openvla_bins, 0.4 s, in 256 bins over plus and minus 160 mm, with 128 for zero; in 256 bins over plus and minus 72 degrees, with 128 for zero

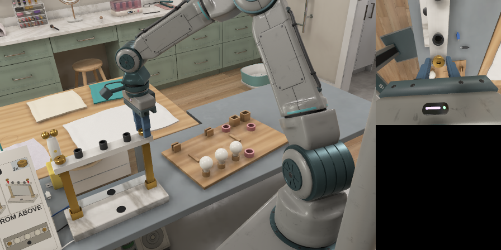R -131 14 994, 6 85 52, -57 -40 72, 36. Camera 759, -5 -86 -51

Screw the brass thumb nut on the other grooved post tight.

128 128 127 123 50 81 83
